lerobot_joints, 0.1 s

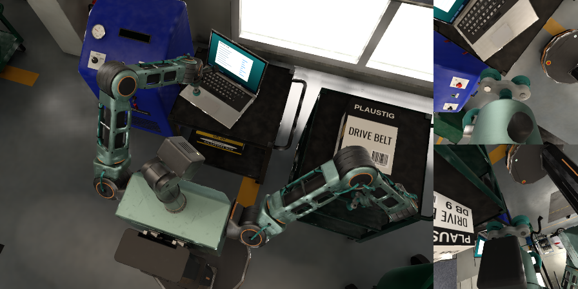R joints 141 31 -66 102 -56 -51 71, 304 -566 966, 0 46 -89, -97 22 12, 40. L joints 145 2 28 101 29 -35 110, 563 135 1037, 17 6 -98, -94 -31 -18, 40. Torso joints 649. Camera -128 -243 2262, 35 16 -92, 31 -95 -5
{"right_j1.pos": 141.3, "right_j2.pos": 31.3, "right_j3.pos": -66.5, "right_j4.pos": 101.6, "right_j5.pos": -56.1, "right_j6.pos": -51.0, "right_j7.pos": 71.3, "right_grip.pos": 100, "left_j1.pos": 144.6, "left_j2.pos": 1.6, "left_j3.pos": 27.7, "left_j4.pos": 101.1, "left_j5.pos": 29.1, "left_j6.pos": -35.3, "left_j7.pos": 109.9, "left_grip.pos": 100, "t1.pos": 649.4}

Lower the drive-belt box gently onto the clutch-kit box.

{"right_j1.pos": 141.3, "right_j2.pos": 37.1, "right_j3.pos": -61.8, "right_j4.pos": 96.9, "right_j5.pos": -58.7, "right_j6.pos": -54.9, "right_j7.pos": 70.5, "right_grip.pos": 100, "left_j1.pos": 146.6, "left_j2.pos": 4.8, "left_j3.pos": 24.7, "left_j4.pos": 106.3, "left_j5.pos": 29.4, "left_j6.pos": -29.3, "left_j7.pos": 108.5, "left_grip.pos": 100, "t1.pos": 649.3}
